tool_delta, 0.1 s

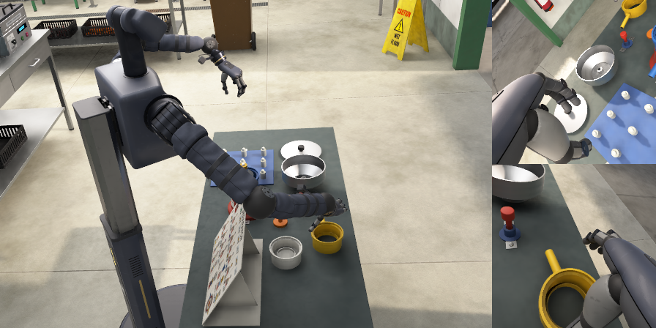R 189 1229 1449, -23 95 22, 64 -2 77, 96, tips 15 -33 109, 21 127 110, 4 128 111, -13 128 107, -30 123 86. L -128 971 2017, -1 100 -3, -90 0 44, 47, tips 15 -15 124, 24 -78 126, 6 -78 126, -10 -40 66, -21 -39 60. Base. Camera 1336, -4 55 83, 100 7 0

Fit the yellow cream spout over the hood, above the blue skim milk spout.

R478500513496499513500t500500500i500500500m500501499r500500500l500501500 L500500500t500500500i500500500m500500500r500500499l500500500 B500500500
